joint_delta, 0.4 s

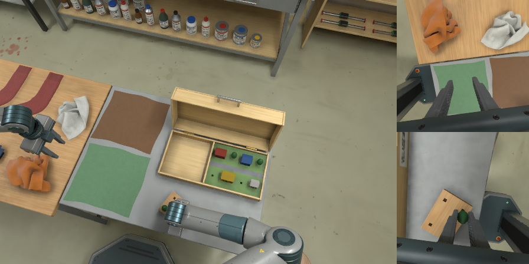R joints 68 52 -110 133 -127 74 -1, 369 -242 65, 0 0 -100, -100 0 0, 25. L joints 91 56 -98 124 -94 83 -20, 494 275 254, 0 0 -100, 100 1 0, 49. Torso joints 840. Base. Camera 268 -339 1265, 39 10 -92, 25 -97 0

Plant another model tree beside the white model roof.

R601546534545624537457497 L501500501500501501500500 T499 B500500500
